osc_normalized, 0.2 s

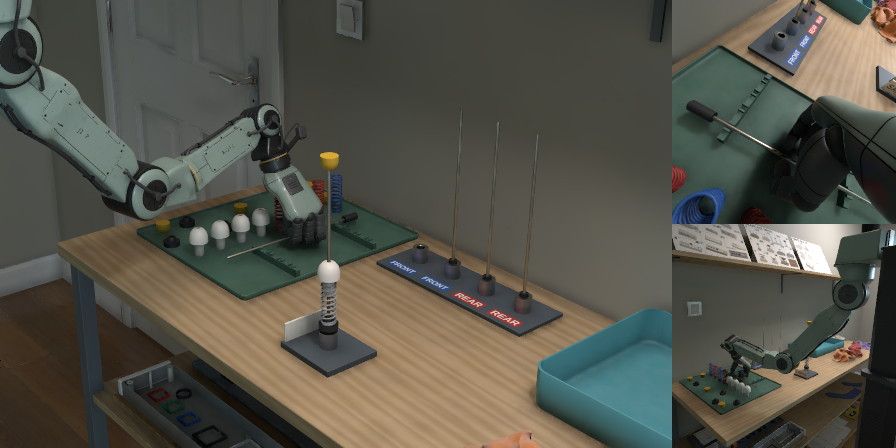R 703 170 14, 12 27 -95, 16 -95 -25, 7, tips 22 37 128, 24 74 131, 8 53 90, -13 48 80. Base. Camera -289 -1628 947, 47 79 -40, 86 -51 1

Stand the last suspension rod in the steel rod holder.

[0.000, 0.000, 0.000, 0.000, 0.000, 0.000, 0.98, 0.000, 0.019, -0.006, 0.006, -0.019, 0.000, 0.000, 0.000, 0.000, 0.000, 0.000, 0.000, 0.000, 0.000, 0.000]
